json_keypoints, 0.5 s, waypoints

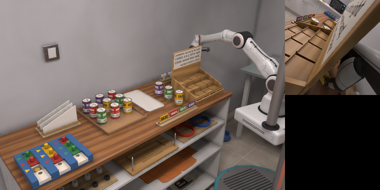R 690 224 64, -10 14 -99, -21 96 16, 27, tips 21 32 177, 22 100 178, 9 62 105, -14 57 94, -31 55 85. Base. Camera -893 1307 820, 82 -38 -44, -42 -91 0
{"arm": {"points": [702.8, 207.7, 182.6, 695.4, 201.3, 60.7, 685.3, 246.9, 68.1], "thumb": [21.3, 32.3, 176.9], "index": [21.9, 100.1, 178.4], "middle": [9.0, 61.6, 105.2], "ring": [-13.8, 57.2, 94.0], "little": [-30.6, 55.3, 84.7]}, "base": [0.0, 0.0, 0.000]}

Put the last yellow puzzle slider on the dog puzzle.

{"arm": {"points": [703.5, 209.1, 172.4, 696.4, 202.6, 50.5, 686.3, 247.9, 57.7], "thumb": [21.4, 31.6, 176.9], "index": [21.8, 99.4, 178.3], "middle": [8.9, 61.9, 105.3], "little": [-30.3, 55.2, 84.7]}, "base": [0.0, -0.2, 0.000]}
